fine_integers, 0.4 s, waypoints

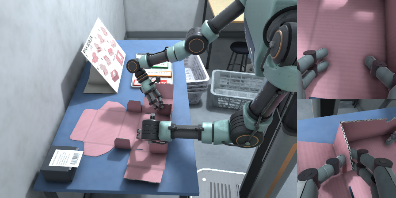R 425 -117 55, -60 44 -67, 30 90 32, 0, tips 0 -8 145, 12 7 146, -12 7 147. L 442 54 23, 9 -57 -81, -100 -5 -8, 62, tips 0 40 146, 12 -39 147, -12 -38 146. Base. Camera 312 783 877, 14 -75 -65, -99 -17 -2
42538,-11747,5461,-2221,-23561,-5447,0,0,-831,14467,1152,720,14636,-1151,655,14717,44216,5366,2256,19246,-18755,6927,6179,0,4041,14568,1152,-3852,14668,-1152,-3844,14639,0,0,0

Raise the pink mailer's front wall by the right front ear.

42679,-11649,5296,-2237,-23574,-5511,947,0,-1491,14485,1151,1392,14668,-1152,1444,14762,43982,5419,1357,19218,-18814,6790,6888,0,4329,14561,1152,-3866,14664,-1151,-4682,14769,4,-9,4
